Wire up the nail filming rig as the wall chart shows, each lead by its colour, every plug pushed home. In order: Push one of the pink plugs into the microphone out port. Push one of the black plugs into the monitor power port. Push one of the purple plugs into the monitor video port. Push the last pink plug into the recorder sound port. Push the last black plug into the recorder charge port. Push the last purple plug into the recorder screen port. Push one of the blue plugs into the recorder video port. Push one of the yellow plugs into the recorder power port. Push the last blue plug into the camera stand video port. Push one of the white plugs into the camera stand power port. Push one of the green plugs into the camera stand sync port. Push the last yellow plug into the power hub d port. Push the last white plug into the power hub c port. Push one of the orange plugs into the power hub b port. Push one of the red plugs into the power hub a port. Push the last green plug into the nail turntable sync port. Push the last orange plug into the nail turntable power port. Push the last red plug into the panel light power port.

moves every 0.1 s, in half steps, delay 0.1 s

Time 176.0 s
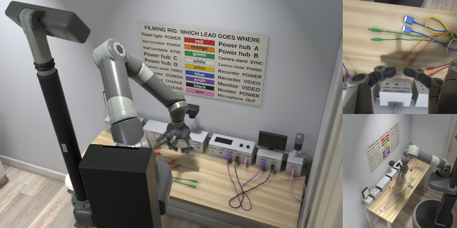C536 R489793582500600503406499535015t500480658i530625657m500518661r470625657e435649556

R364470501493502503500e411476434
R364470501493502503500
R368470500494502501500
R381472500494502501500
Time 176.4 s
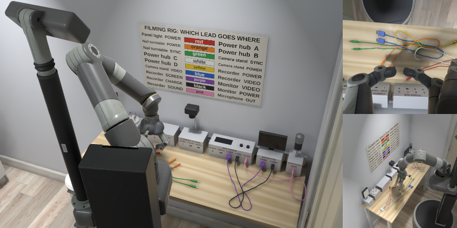C536 R459786582499600498407500537015t500480658i530625657m500518661r470625657e415643541

R401476499
R433484502
R462492500498500502500
R482496501
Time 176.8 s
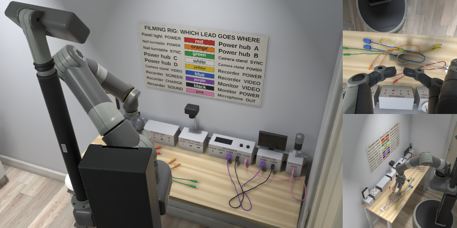C536 R440781582499600496407501538015t500480658i530625657m500518661r470625657e405640529

R492498501
R498500500500500502500
R500500500
hold
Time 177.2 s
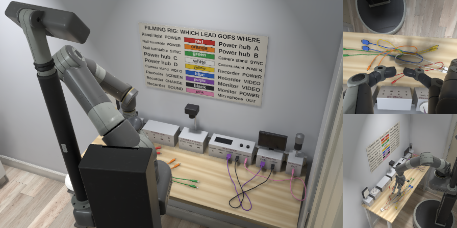C536 R438781582498600495407500538015t500480658i530625657m500518661r470625657e404640528

hold
hold
R491510495
R478524488502500500500
R459544479506500499500
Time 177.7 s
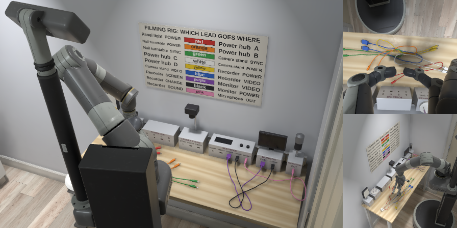C536 R437782582498600495407500538015t500480658i530625657m500518661r470625657e404640528

R439562472510500498500
R423578464510500498500
R415588461512500500500
R421584461512500500500
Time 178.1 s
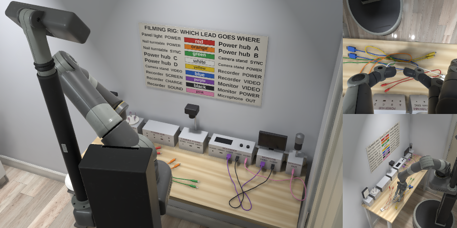C536 R425795577499600501408499538015t500480658i530625657m500518661r470625657e397645526

R434568468510500500500e461538490
R453546477508500499500
R472528486
R487514494
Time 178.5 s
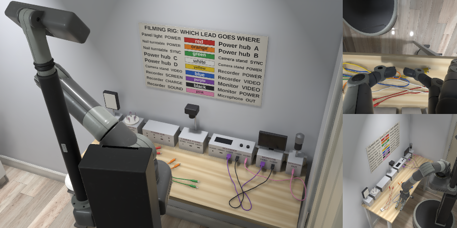C536 R410810570501600508408498538015t500480658i530625657m500518661r470625657e388654524

hold
R498500500
R498500500
hold
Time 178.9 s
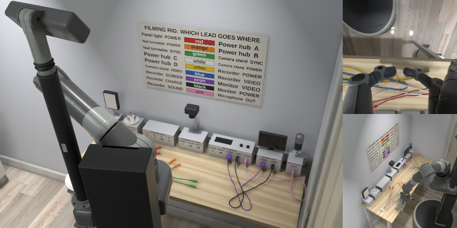C536 R408812569501600509408497538015t500480658i530625657m500518661r470625657e388655524

hold
hold
R506506513502496500500
R514514528502492500500
R523524546500488500500
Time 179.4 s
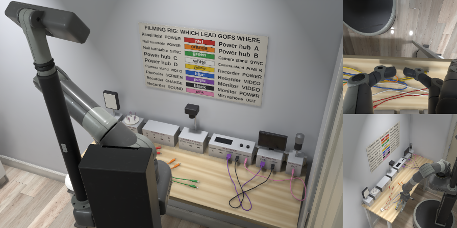C536 R409813571500600510407497536015t500480658i530625657m500518661r470625657e388657527

R530530557500484500500
R524532552500486502500e503544543
R518530539500490502500e501540533
R509524520500494500500e501528520
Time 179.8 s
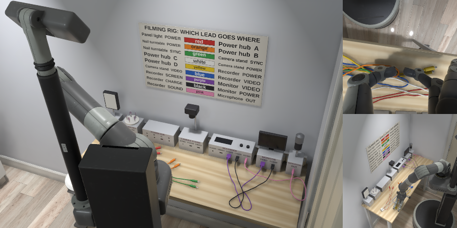C536 R414819581499600509404496527015t500480658i530625657m500518661r470625657e389664534

R503518509t500504500m500495500
Rt500505500
Rm500494499
Rt500504500m500494499
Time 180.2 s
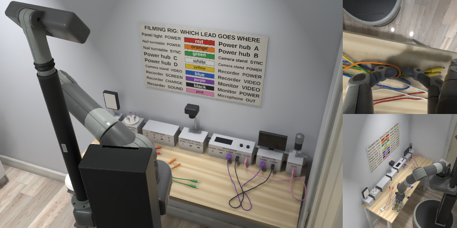C536 R415823584499600509403497525010t500482658i530625657m500515661r470625657e389669538

Rt500504500m500495500
Rm500495500
Rt500504500m500495500
Rt500505499m500494499
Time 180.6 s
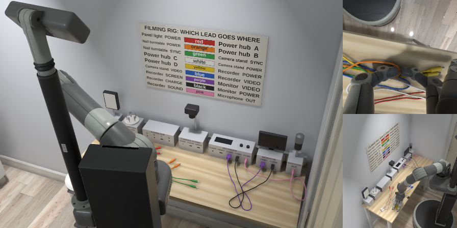C536 R415823584499600509403497525002t500486658i530625657m500510661r470625657e389668537

Rt500505499m500494499
Rt500502498m500496497
Rt500504497i500497502m500493496r500496503
Rt500505497i500492507m500491495r500493506
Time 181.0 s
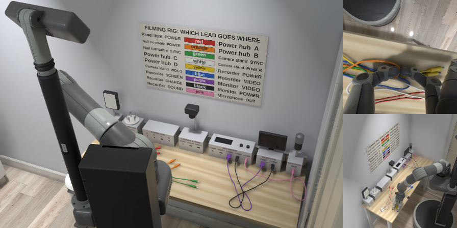C536 R415823584499600509403497525000t500487659i530625657m500509662r470625657e389668537

Rt500505497r500493506
Ri500492506r500492506
R500496500i500492506r500492506
R498490500i500492506r500492506
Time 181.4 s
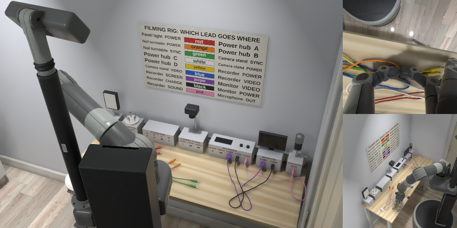C536 R415823584499600509403497525000t500487659i530617664m500508661r470617663e389668537

R496486501i500492505r500492505
R493482505i500493505r500492505
R489476506i500496502m500493496r500493504
R485468508500502500500i500496502r500492504
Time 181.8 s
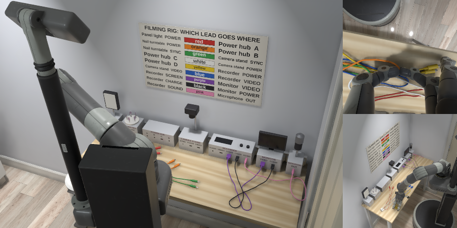C536 R414820584499600509403497525000t500487659i530607671m500507661r470607670e389666536

R480464509i500500499
R476460510r500494503
R472454514r500494503
R467448515500502500500
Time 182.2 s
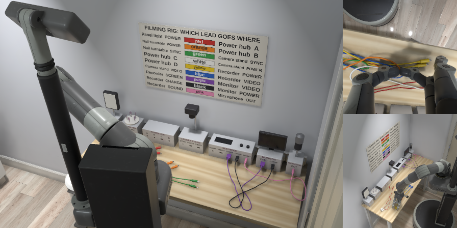C536 R409811587499600509403496526000t500487659i530601675m500507661r470598675e388659530

R465444517r500497501
R461440518500502500500
R458436520500502500500
R460432520500504500500
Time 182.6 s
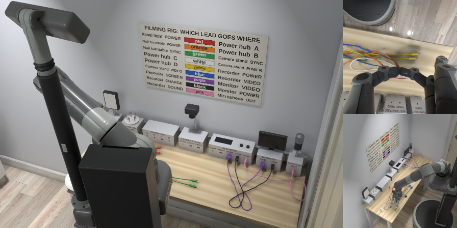C536 R401798591499600510404496527000t500487659i530601674m500507661r470594676e387653521

R465432519
R471432516500502498500
R478430513500502498500
R484428510498504500500
